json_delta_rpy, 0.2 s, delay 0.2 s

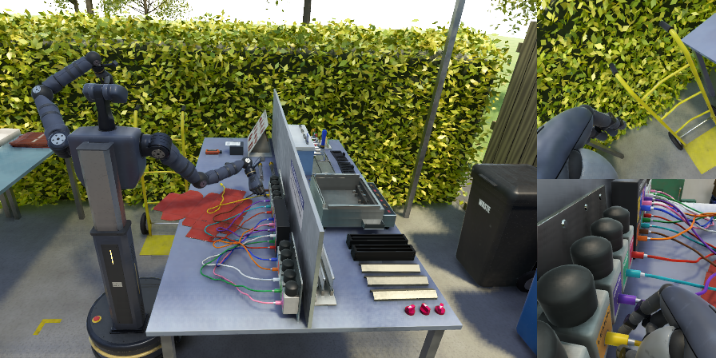R 257 -758 69, -6 -58 -81, -99 11 0, 0, tips 12 41 122, 18 63 126, 6 45 63, -10 43 56, -22 42 51. L 531 145 588, 0 0 -100, -100 0 0, 96, tips 15 12 123, 21 -106 124, 4 -106 125, -13 -107 122, -28 -104 102. Base. Camera -1543 -630 1081, 89 -7 -45, -6 -100 4

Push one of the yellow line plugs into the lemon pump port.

{"right": {"position": {"x": -1.5, "y": 1.8, "z": 0.3}, "rotation": {"roll": 0.3, "pitch": 0.0, "yaw": 1.2}, "grip": 0.04, "thumb": {"thumb_x": -0.3, "thumb_y": -1.9, "thumb_z": 0.3}, "index": {"index_x": 0.5, "index_y": 1.5, "index_z": 0.1}}}
